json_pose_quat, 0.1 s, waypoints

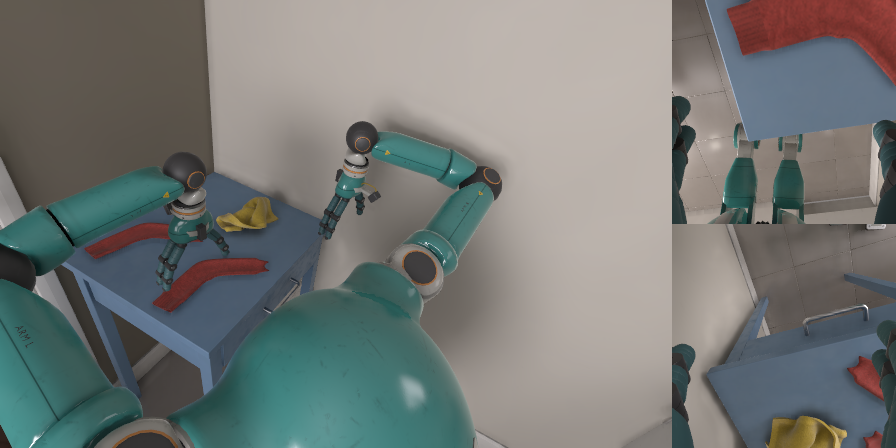R 303 -394 989, 0 0 -100, 0 100 0, 126, tips 0 -75 146, 12 74 147, -12 74 147. L 437 -47 951, 0 0 -100, 0 -100 0, 126, tips 0 75 145, 12 -74 147, -12 -74 147. Base. Camera -78 234 1530, 43 -67 -60, -76 -63 16
{"right": {"position": [0.303, -0.394, 0.989], "rotation": [0.001, 0.000, 1.000, 0.000], "gripper": 0.126, "thumb": [0.000, -0.075, 0.146], "index": [0.012, 0.074, 0.147], "middle": [-0.012, 0.074, 0.147]}, "left": {"position": [0.437, -0.047, 0.951], "rotation": [0.001, -1.000, 0.000, 0.001], "gripper": 0.126, "thumb": [0.000, 0.075, 0.145], "index": [0.012, -0.074, 0.147], "middle": [-0.012, -0.074, 0.147]}, "base": [0.000, 0.000, 0.000]}

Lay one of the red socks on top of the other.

{"right": {"position": [0.302, -0.394, 0.990], "rotation": [0.000, 0.000, 1.000, 0.000]}, "left": {"rotation": [0.000, -1.000, 0.000, 0.000]}, "base": [0.018, -0.002, -0.092]}
